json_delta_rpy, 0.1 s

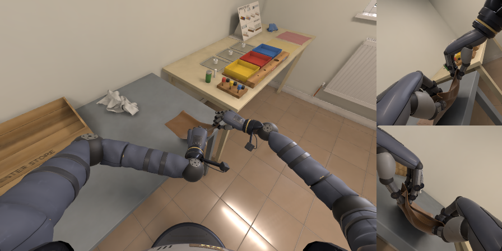R 582 -132 86, 36 51 -78, 45 64 62, 0, tips 16 40 125, 23 53 126, 3 51 126, -12 47 122, -28 88 110. L 512 -60 87, 58 -9 -81, -80 13 -59, 1, tips 15 -40 124, 21 -55 125, 4 -56 125, -13 -50 122, -28 -52 110. Base. Head 0 50. Camera 127 0 625, 64 0 -77, 0 -100 0

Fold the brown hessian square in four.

{"right": {"position": {"x": 0.1, "y": 0.2, "z": 19.9}, "rotation": {"roll": -1.1, "pitch": 0.9, "yaw": -0.7}}, "left": {"position": {"x": -0.1, "y": -0.3, "z": 19.3}, "rotation": {"roll": 0.2, "pitch": 1.7, "yaw": -0.4}, "grip": 0.00}}
